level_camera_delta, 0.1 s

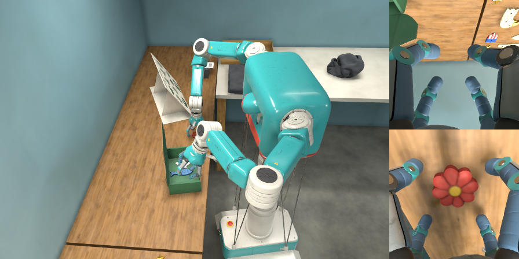R -35 1256 1363, -1 100 0, -52 0 85, 89, tips 0 -51 123, 51 0 123, 0 51 123, -51 0 123. L -68 935 799, -42 91 -5, 61 25 -75, 46, tips 0 29 123, 30 0 123, 0 -30 123, -30 0 123. Base. Camera 2102, -3 67 74, 100 4 0

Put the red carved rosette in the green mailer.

R499510500500500500501t500500500i500500500m500500500r500500500 L500500500500500500501t500499500i500500500m500500499r500500500 B500500500
